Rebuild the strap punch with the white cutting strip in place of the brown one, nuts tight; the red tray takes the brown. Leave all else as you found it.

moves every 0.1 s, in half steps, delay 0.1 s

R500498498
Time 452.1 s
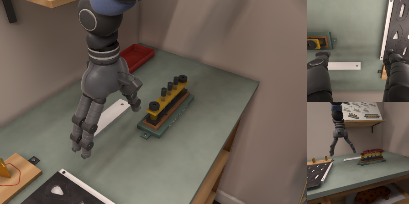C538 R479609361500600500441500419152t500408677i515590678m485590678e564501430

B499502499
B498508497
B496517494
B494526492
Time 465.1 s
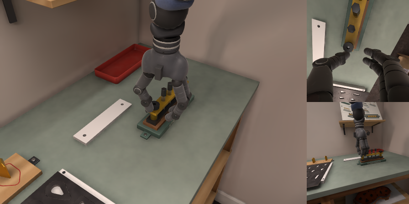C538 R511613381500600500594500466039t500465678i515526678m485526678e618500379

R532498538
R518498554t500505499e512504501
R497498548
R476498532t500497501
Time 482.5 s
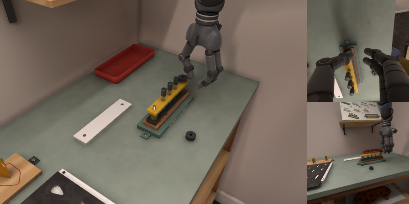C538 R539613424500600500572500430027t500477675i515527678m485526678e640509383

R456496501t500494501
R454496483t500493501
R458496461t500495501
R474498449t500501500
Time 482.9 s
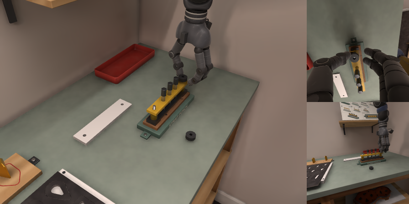C538 R531613425500600500571500430037t500468677i515527678m485526678e632508384

R500496450t500503500
R519496458t500505499
R535496474t500506499
R544498489t500507499e539504496
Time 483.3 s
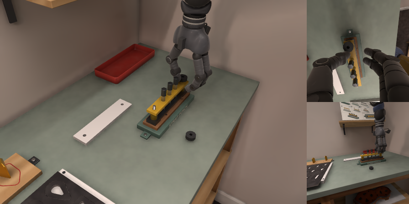C538 R530613415500600501572501430038t500467678i515527678m485526678e633507383

R547498513t500507499
R543500533
R524500541
R501498540t500497501
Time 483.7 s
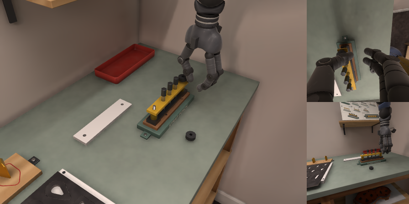C538 R539613419500600500572500431028t500477676i515527678m485526678e641508382

R480496532t500497501
R466494520t500495501
R456496501t500494501
R451496484t500492501e459494503
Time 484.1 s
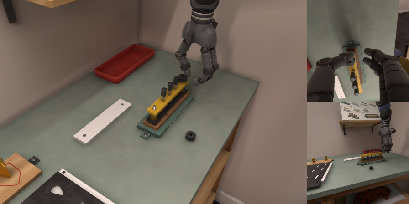C538 R536613426500600500571500430027t500477676i515527678m485526678e636509384

R456496461e472494501
R474496449e490498499
R500496450t500503500e514502500
R521496458t500504500
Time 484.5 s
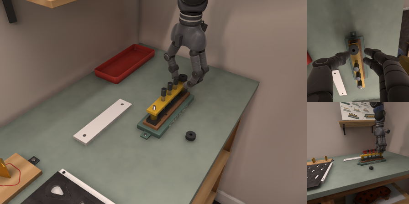C538 R528613419500600500572500430037t500467677i515527678m485526678e630507383

R535498474t500505499
R543498491t500507499
R543498511t500506499
R545498533t500506499
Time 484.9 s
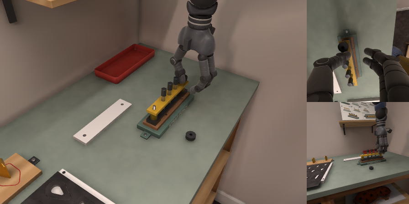C538 R534612414499600500573500432032t500473677i515527678m485526678e637507383

R525498543
R503498543
R480498534t500497500e465498504
R466496520t500496501
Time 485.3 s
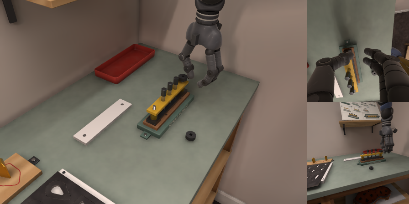C538 R539613424500600500572500430027t500477676i515527678m485526678e640509383

R456496501t500493501
R454496483t500492502
R458496461
R474496449
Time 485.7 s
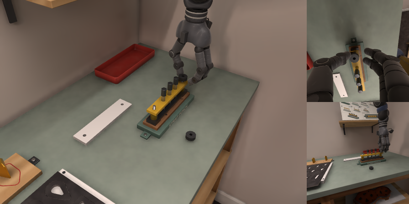C538 R531612425500600500571500430037t500467677i515527678m485526678e632508384

R498496449
R519496458t500505499
R535498474t500506499e536504498
R544498489t500507499e539504496
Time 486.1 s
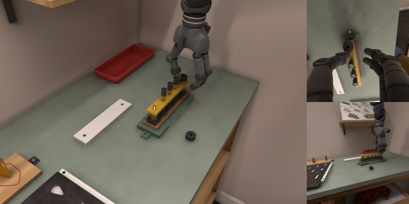C538 R531612416500600501572500430037t500468677i515527678m485526678e633507383

R543498509e534508500
R541500531t500501500e526512503
R520498540e506508505
R501498540t500497500
